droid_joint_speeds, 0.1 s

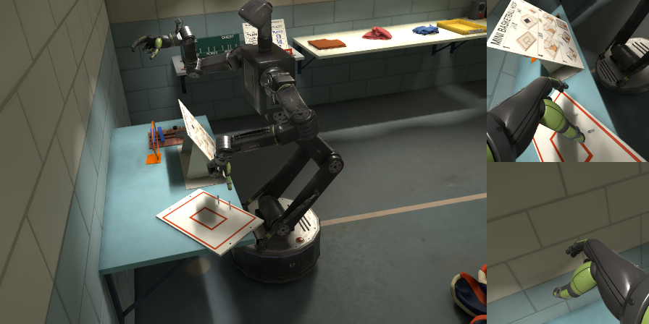R joints 67 40 -29 126 29 -86 98, 537 -166 1234, 69 57 -44, 72 -60 35, 81, tips 15 0 125, 24 95 126, 6 96 125, -10 40 66, -21 39 59. L joints 6 85 -24 111 109 -60 -70, 327 353 819, -1 9 -100, -15 98 9, 96, tips 16 12 123, 24 -106 124, 6 -106 125, -10 -40 66, -21 -39 59. Torso joints 380. Base. Camera 586 1723 1724, -21 -84 -51, -96 28 -6

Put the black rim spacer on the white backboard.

[-0.03, 0.28, -0.03, -0.02, 0.36, 0.24, -0.63, 0.21, 0.000, 0.000, 0.000, 0.000, 0.000, 0.000, 0.000, 0.000, 0.000, 0.000, 0.000, 0.000, 0.000, 0.000, 0.000, 0.00, 0.00, 0.00, 0.00, 0.00, 0.00, 0.00, 0.00, 0.000, 0.000, 0.000, 0.000, 0.000, 0.000, 0.000, 0.000, 0.000, 0.000, 0.000, 0.000, 0.000, 0.000, 0.000, 0.000, 0.000, 0.000, 0.00]
